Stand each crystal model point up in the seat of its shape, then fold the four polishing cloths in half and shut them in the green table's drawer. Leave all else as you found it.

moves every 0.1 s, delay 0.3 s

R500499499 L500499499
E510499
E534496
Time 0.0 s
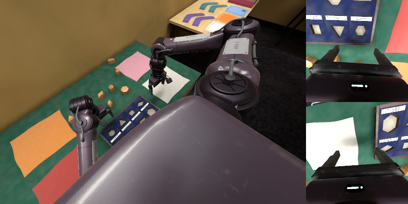C560 R507651363500600500432500426110e572554343 L429651302500600500432500426110e450621217 E452560

E567492
L500500498 E599488
E620485
E626485
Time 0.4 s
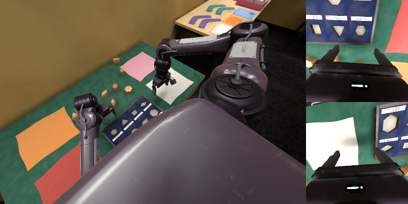C560 R517651362500600500427500432110e581554337 L435651307500600500427500432110e448621221 E457560

E614486
E587489
E552494
hold
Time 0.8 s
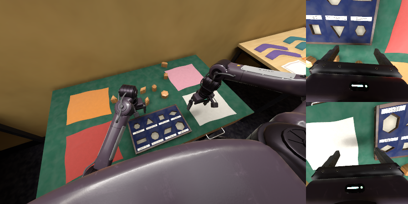C556 R577652336500600500403500476110e620555283 L478652329500600500403500476110e448622247 E486556

hold
hold
hold
hold
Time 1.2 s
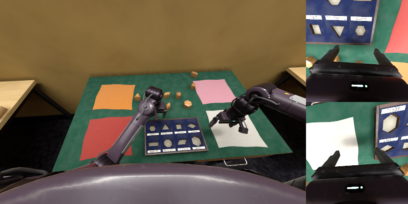C554 R599652314500600500400500500110e628555253 L501652331500600500400500500110e453622258 E500554

hold
B501499500
B508495500
B520489500
B531483500
B538480500
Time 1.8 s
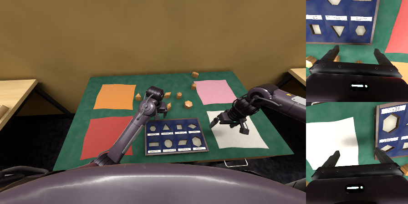C554 R599652314500600500400500500110e629555253 L502652331500600500400500500110e453622258 E500554

B538479501
B533482501
B523488500
B510495500
